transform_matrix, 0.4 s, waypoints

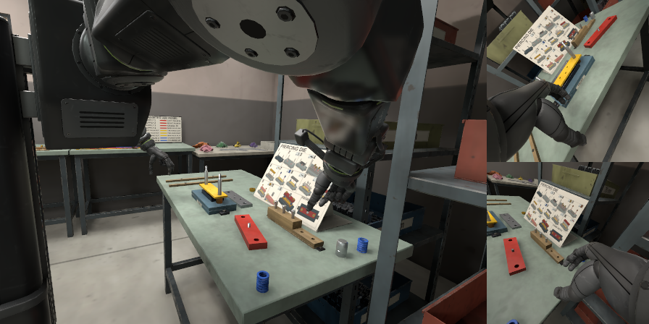R 401 -332 201, -8 43 -90, 98 19 0, 39, tips 12 14 105, 20 65 105, 5 65 105, -8 33 55, -18 33 50. L 332 397 133, 1 0 -100, -82 58 -1, 66, tips 12 0 105, 20 -78 105, 5 -79 105, -8 -34 55, -18 -33 50. Base. Camera -30 -600 372, 63 76 -18, 77 -64 4
right matrix: -0.168 0.982 -0.082 0.401 0.885 0.187 0.427 -0.332 0.434 -0.001 -0.901 0.201; gripper: 0.039; thumb: 0.012 0.014 0.105; index: 0.020 0.065 0.105; middle: 0.005 0.065 0.105; ring: -0.008 0.033 0.055; little: -0.018 0.033 0.050
left matrix: -0.578 -0.816 0.010 0.332 -0.816 0.578 0.000 0.397 -0.006 -0.008 -1.000 0.133; gripper: 0.066; thumb: 0.012 0.000 0.105; index: 0.020 -0.078 0.105; middle: 0.005 -0.079 0.105; ring: -0.008 -0.034 0.055; little: -0.018 -0.033 0.050
base: 0.000 0.000 0.000

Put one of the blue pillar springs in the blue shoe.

right matrix: -0.167 0.982 -0.082 0.402 0.885 0.187 0.426 -0.333 0.434 -0.002 -0.901 0.201; gripper: 0.038; thumb: 0.012 0.013 0.105; middle: 0.005 0.066 0.105; little: -0.018 0.033 0.049
left matrix: -0.578 -0.816 0.009 0.333 -0.816 0.579 0.000 0.397 -0.005 -0.007 -1.000 0.133; little: -0.017 -0.033 0.049
base: 0.006 -0.080 0.136
